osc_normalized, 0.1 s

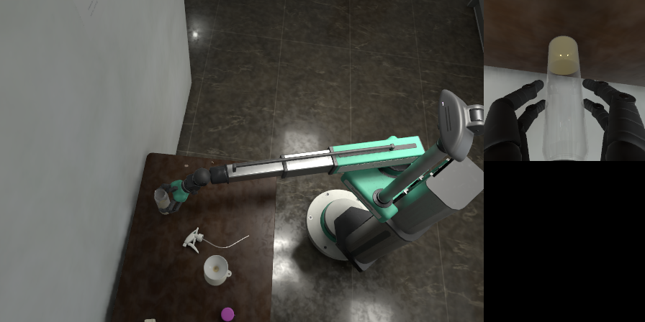R 537 941 102, 27 69 -68, -93 37 0, 60, tips 18 -39 147, 18 36 147, -18 36 147, -18 -36 147. Camera -42 1083 1667, 30 -31 -90, -62 -79 6

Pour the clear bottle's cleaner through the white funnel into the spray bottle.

[0.000, 0.000, 0.000, 0.000, 0.000, 0.000, 0.20, 0.000, 0.009, 0.000, 0.000, -0.010, 0.000, 0.000, -0.010, 0.000, 0.000, 0.010, 0.000]
